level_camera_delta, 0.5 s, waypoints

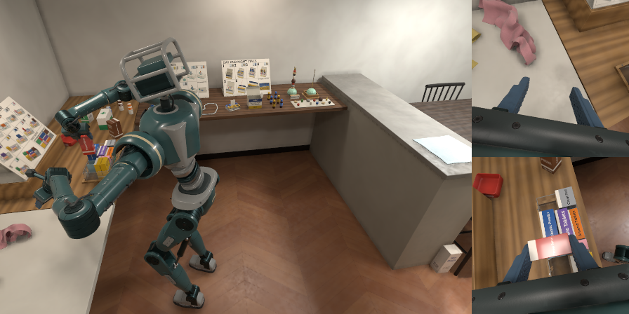R -773 756 1226, -9 82 57, 99 -1 17, 56. L -739 783 802, -59 77 24, 39 0 92, 66. Base. Camera 1776, 0 58 81, 100 -1 0

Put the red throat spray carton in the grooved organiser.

R501539500500500500490 L500500500 B500500500
